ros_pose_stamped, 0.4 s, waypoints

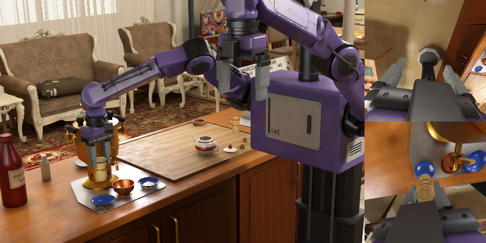R 542 -433 1084, 0 0 -100, -100 -1 0, 41. L 561 170 1409, 0 0 -100, 0 -100 0, 94. Base. Camera 1405 888 1684, -65 -70 -29, -73 69 -3
right_pose: {position: {x: 0.5416, y: -0.4332, z: 1.0837}, orientation: {x: 0.711, y: -0.703, z: -0.001, w: 0.001}}
right_gripper: {position: 0.0406}
left_pose: {position: {x: 0.5607, y: 0.1700, z: 1.4093}, orientation: {x: -1.000, y: 0.000, z: -0.001, w: 0.000}}
left_gripper: {position: 0.0940}
base: {forward: 0.0000, left: 0.0000, turn_left: 0.000}

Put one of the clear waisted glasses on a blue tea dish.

right_pose: {position: {x: 0.5421, y: -0.4330, z: 1.0357}, orientation: {x: 0.711, y: -0.703, z: 0.001, w: -0.001}}
right_gripper: {position: 0.0386}
left_pose: {position: {x: 0.5604, y: 0.1698, z: 1.4092}, orientation: {x: -1.000, y: 0.000, z: -0.001, w: 0.001}}
base: {forward: -0.0002, left: 0.0000, turn_left: 0.000}
